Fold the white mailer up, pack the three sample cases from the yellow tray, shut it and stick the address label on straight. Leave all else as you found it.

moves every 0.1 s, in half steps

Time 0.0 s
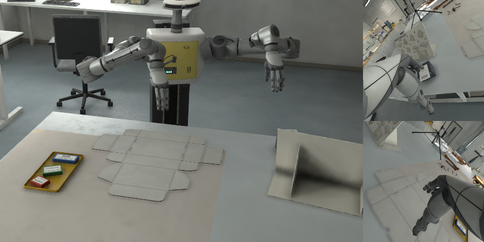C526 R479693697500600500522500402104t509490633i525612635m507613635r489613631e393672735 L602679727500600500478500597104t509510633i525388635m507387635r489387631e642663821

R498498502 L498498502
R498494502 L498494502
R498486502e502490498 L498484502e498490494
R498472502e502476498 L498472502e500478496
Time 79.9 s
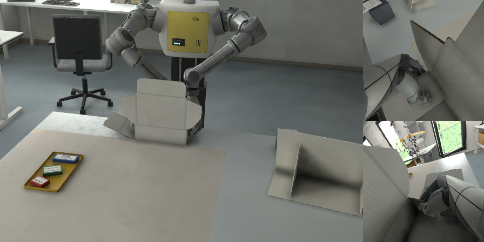C526 R451728707494555417401504510000t518544633i524557635m507557635r489556631e428638739 L504723695445581481418452531062t512487634i525410635m507410635r489412631e575618730

Rt504530485 L494516506493494485500t500494500i500506500m500504500r500501500
Rt503530485 L493520508493494483500t500494500r500501500
Rt504530485 L493522508493494483500t500495500r500501500
Rt504530485 L498524506493494485500t500496500r500502500
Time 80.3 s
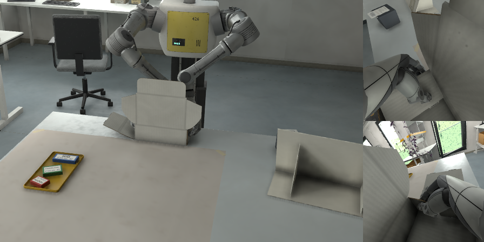C526 R451728707494555417401504510000t518544633i524557635m507557635r489556631e428638739 L504726695455586474412463530055t513483634i525413635m507412635r489414631e566619729

Rt504530485 L500520504495494490500t499497500i499504500m500502500r500501500
Rt504530485 L500514504498496494500t499496500i499507500m500505500r500501500
Rt504530485 Lt499496500r500501500
Rt504530485 Lt499495499m500504500
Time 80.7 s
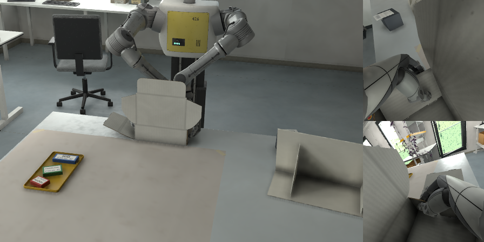C526 R451728707494555417401504510000t518544633i524557635m507557635r489556631e428638739 L505728695460587471409468528050t513481634i525416636m507415635r489415631e562620729

Rt504530485 Lt499495499r500501500
Rt504530485 Lt499495499r500501500
Rt504530485 L500508502500500496500t499496499
Rt504530485 L502512504500498494500t499496499r500501500
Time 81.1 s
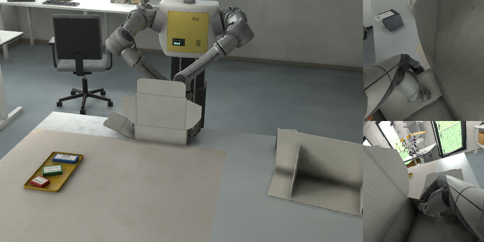C526 R451728707494555417401504510000t518544633i524557635m507557635r489556631e428638739 L505729695462588471409470528048t513481634i525417636m507416635r489416631e561620729

Rt504530485 L502516504500498494500t499496500
Rt504530485 L506516502500498494500t499494500i500505499m499503500r500501500
Rt504530485 L508516501500498496500t498495500i500505499m500504500
Rt504530485 L508514501t498495500i500505500m500503500r500501500
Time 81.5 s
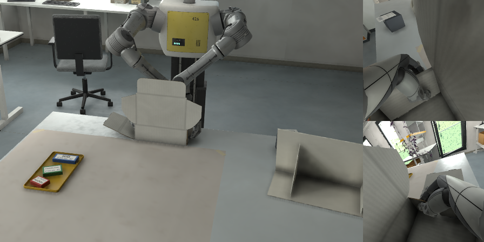C526 R451728707494555417401504510000t518544633i524557635m507557635r489556631e428638739 L506731696465589470408473527041t514477634i525421635m507420635r489417631e559622729

Rt504530485 L510512501t498494499i500504500m500503500r500501500
Rt504530485 L510510501t498493499i500504500m500503500r500502500
Rt504530485 L508508501t500491498i500505499m500504499
Rt504530485 Lt500490498i500505499m500504499r500502500
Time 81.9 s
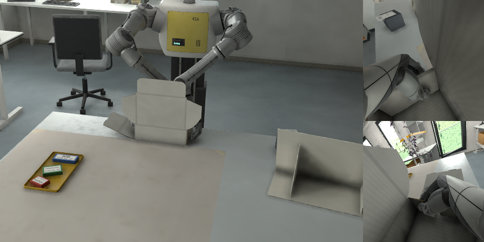C526 R450728707494555417401504510000t518544633i524557635m507557635r489556631e428638739 L507733696465589470408473527032t515473633i525426635m507424635r489419631e560623729

Rt504530485 Lt500490498i500505499m500504499r500502500
Rt504530485 Lt500490498i499505499
Rt504530485 Lt500490498i499506499m500503500r500502499
Rt504530485 L502500500t500489498i499507499m500503500r500503499
